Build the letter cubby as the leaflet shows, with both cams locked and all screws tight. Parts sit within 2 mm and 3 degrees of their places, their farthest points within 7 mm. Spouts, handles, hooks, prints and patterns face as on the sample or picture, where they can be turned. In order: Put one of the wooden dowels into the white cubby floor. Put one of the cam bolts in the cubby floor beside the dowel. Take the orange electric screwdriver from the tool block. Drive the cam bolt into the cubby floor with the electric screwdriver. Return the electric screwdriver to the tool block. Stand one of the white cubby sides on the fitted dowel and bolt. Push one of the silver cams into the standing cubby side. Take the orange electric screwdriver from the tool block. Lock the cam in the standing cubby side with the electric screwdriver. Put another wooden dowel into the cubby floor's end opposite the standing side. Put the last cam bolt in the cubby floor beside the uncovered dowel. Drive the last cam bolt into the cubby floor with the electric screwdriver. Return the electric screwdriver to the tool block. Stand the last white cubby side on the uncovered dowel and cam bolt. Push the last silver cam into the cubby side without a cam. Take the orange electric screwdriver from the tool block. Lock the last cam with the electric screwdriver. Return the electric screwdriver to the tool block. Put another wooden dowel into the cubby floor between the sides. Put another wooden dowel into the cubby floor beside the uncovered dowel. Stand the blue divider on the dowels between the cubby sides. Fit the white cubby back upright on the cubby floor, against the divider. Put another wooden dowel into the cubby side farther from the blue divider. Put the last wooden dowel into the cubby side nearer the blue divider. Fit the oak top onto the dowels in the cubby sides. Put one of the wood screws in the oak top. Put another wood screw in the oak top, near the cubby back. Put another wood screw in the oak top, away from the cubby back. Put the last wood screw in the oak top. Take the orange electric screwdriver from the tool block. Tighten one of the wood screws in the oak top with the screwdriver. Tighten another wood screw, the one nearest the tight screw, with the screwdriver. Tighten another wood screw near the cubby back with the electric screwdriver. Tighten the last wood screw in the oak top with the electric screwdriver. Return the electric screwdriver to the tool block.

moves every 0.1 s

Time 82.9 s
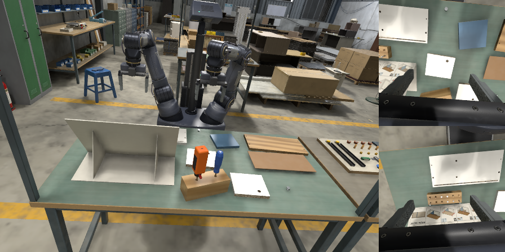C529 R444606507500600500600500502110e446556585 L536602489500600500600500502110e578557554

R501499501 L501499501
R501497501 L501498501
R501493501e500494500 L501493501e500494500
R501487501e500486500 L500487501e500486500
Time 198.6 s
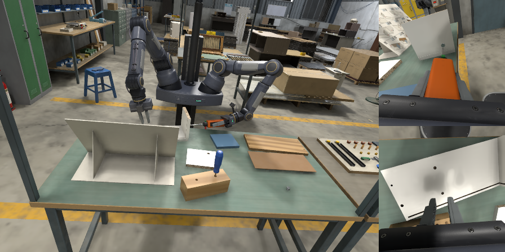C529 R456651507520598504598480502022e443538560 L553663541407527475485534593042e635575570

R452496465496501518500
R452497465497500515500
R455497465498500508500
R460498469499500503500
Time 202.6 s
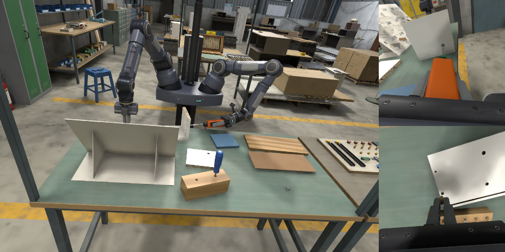C529 R435657503500600500600500502006e443541557 L553663541407527475485534593042e635575570

R500505501
hold
hold
R500506498
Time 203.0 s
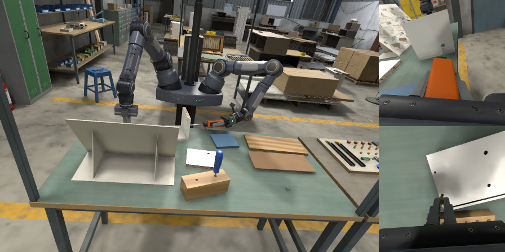C529 R435660503500600500600500502006e443543555 L553663541407527475485534593042e635575570

R500512495
R500513496
R499510500
R499508501
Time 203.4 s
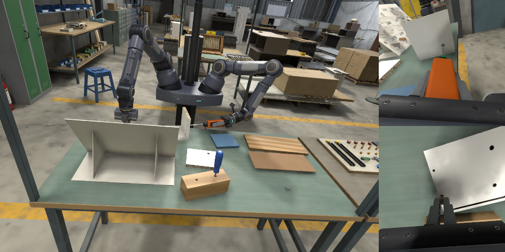C529 R435664502500600500600500501006e443546553 L553663541407527475485534593042e635575570

R500507501
hold
hold
R500504501
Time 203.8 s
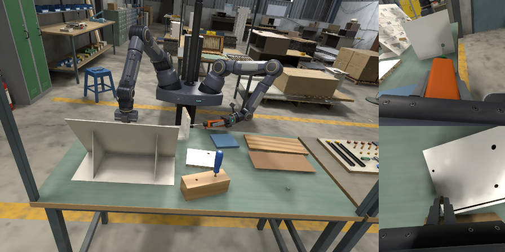C529 R435666502500600500600500501006e443547552 L553663541407527475485534593042e635575570

R500507501
R500510501
R500511501
hold
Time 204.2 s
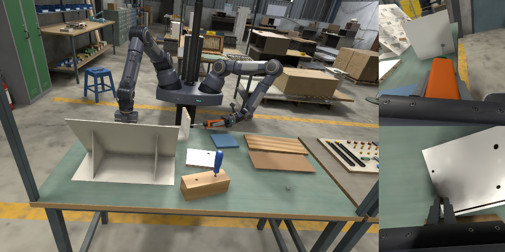C529 R435667502500600500600500502006e443548552 L554663541407527475485534593042e635575570

R500508501
hold
hold
hold
hold
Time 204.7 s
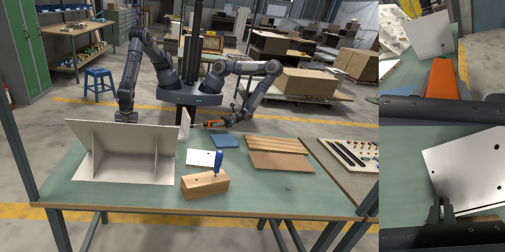C529 R435668502500600500600500502006e443549551 L553663541407527475485534593042e635575570

R500502501
R500500501500500499510
R500499501
hold
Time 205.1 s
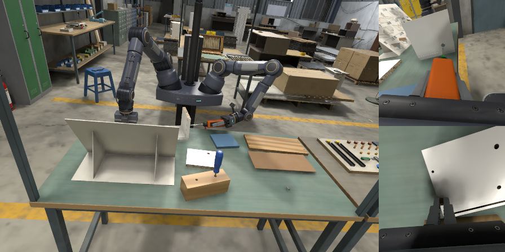C529 R435668502500600500600500501007e442549551 L553663541407527475485534593042e635575570

hold
hold
hold
R499497501
R499489502
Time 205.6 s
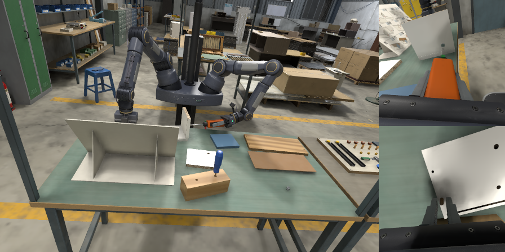C529 R435668502500600500600500501016e442548552 L553663541407527475485534593042e635575570

R500482502
R500486501
R500495501
hold
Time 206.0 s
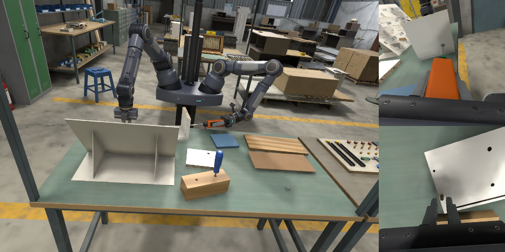C529 R435663502500600500600500501016e443545554 L553663541407527475485534593042e635575570

R500500501500500500484
hold
hold
hold
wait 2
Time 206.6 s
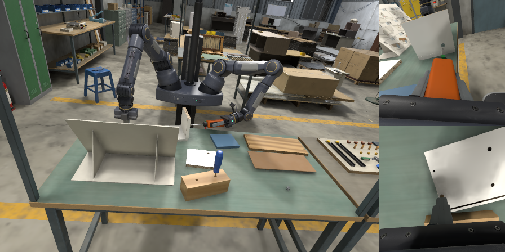C529 R435663502500600500600500501000e443545554 L553663541407527475485534593042e635575570

R500500501
R500504501
R500509501
R499511501
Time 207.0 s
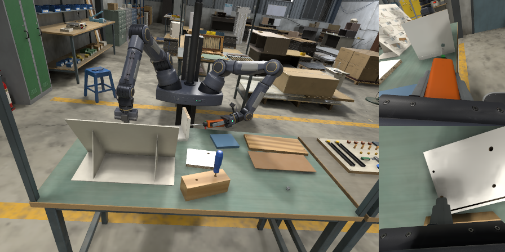C529 R435665502500600500600500501000e443546553 L553663541407527475485534593042e635575570

R499511500
R499514501
R500518501
R500519501501500500500
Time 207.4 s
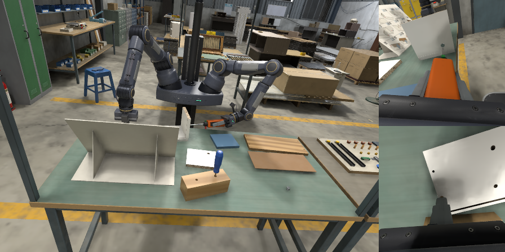C529 R435665502500600499600500501000e442547552 L554663541407527475485534593042e635575570

hold
hold
R500505502
R501491501500500500522
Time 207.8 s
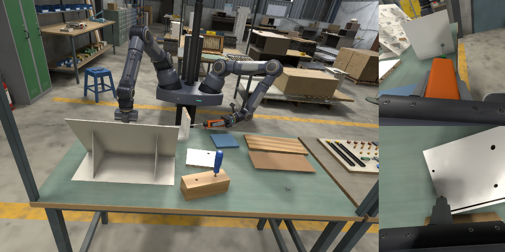C529 R435665502500600500600500501000e443547552 L554663541407527475485534593042e635575570

R508474495500500500500
R516461487
R528464476
R537475467
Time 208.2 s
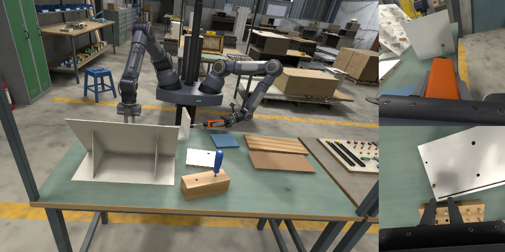C529 R442653496500600500600500501022e448542554 L553663541407527475485534593042e635575570

R543482460
R544487461
R538492467
R529496475
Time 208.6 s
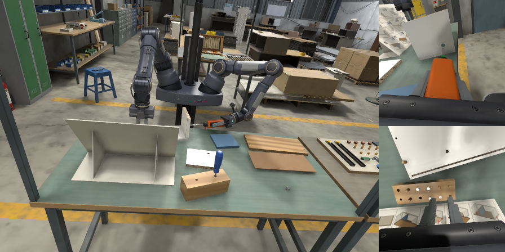C529 R460647480500600501600500501022e459548548 L553663541407527475485534593042e635575570

R516498486
R504499496
hold
R499500501
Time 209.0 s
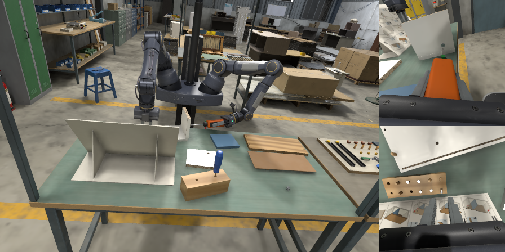C529 R465647476500600500600500501022e461551545 L553663541407527475485534593042e635575570

R499502501
R499510501
R498519501499499500500
R499523501
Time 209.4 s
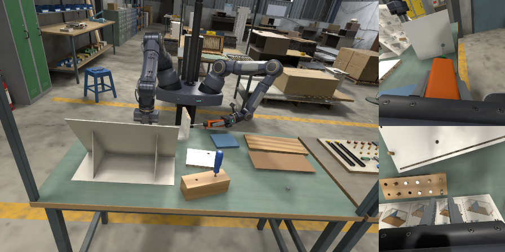C529 R464652476500600500600500502022e461554544 L553663541407527475485534593042e635575570

R499522502
R499519502
R499516501
R500512501
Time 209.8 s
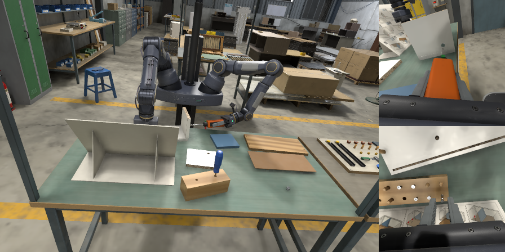C529 R464660476500600500600500502022e461557542 L553663541407527475485534593042e635575570

R500510501
hold
hold
R500499501500500499478
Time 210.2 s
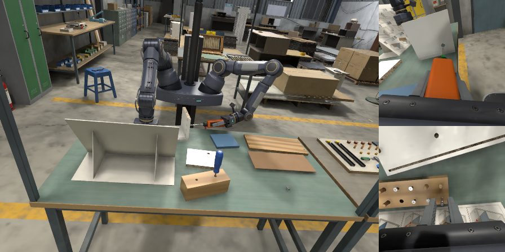C529 R464662476500600500600500502022e461559541 L553663541407527475485534593042e635575570

hold
R499500501500500500500
hold
hold
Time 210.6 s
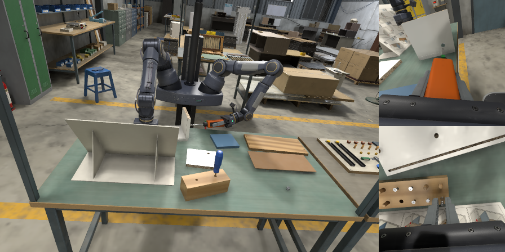C529 R464662476500600500600500502006e461559541 L553663541407527475485534593042e635575570

hold
hold
hold
R500486501
R498472503
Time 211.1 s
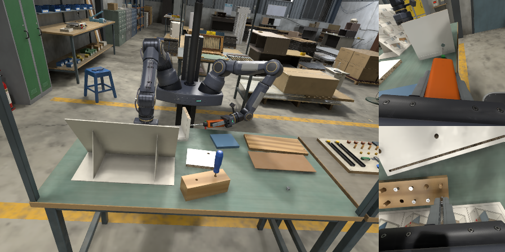C529 R464659476500600500600500502005e461555543 L553663541407527475485534593042e635575570

R491465513500497500500
R482467525500495500500
R473472536500494500500
R466479544500493500500
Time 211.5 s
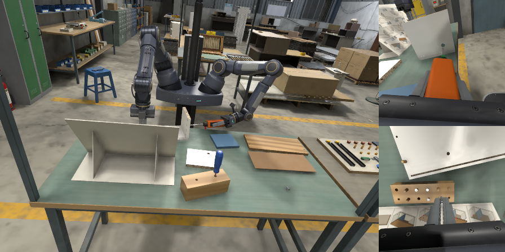C529 R457647485500600499600500508005e455544551 L553663541407527475485534593042e635575570

R464487548501492500500
R463493549501492500500
R463500549501493500500
R464507547500493500500
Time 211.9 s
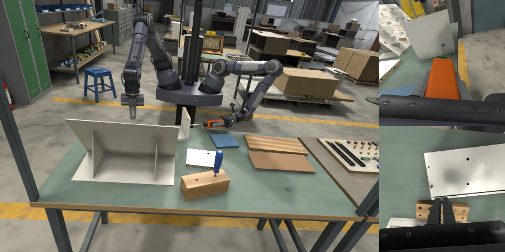C529 R441644506500600500598500520005e444533565 L553663541407527475485534593042e635575570

R472518537500493500500
R481527526500495500500
R491530513501497501500
R497527505
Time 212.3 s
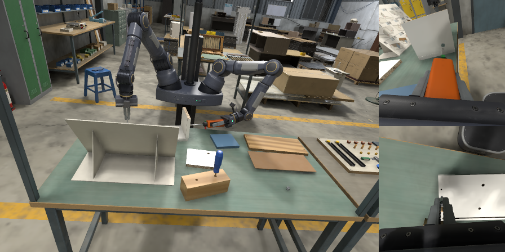C529 R432654517500600500596500528005e438534566 L553663541407527475485534593042e635575570

R500516501500500500500
hold
hold
hold
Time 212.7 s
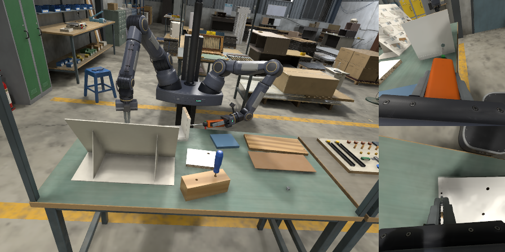C529 R432658517500600500596500528005e438536564 L553663541407527475485534593042e635575570

R499505500
R499511499
R500512500
R500509501
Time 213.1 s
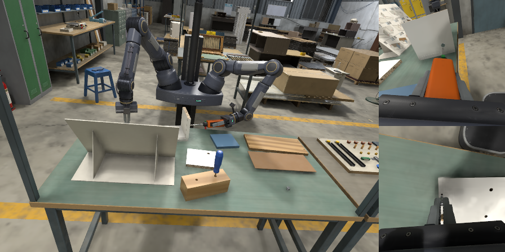C529 R432662517500600500596500528005e438539562 L553663541407527475485534593042e635575570

R500507501
R500506500
R500505500
R500505501500501500500
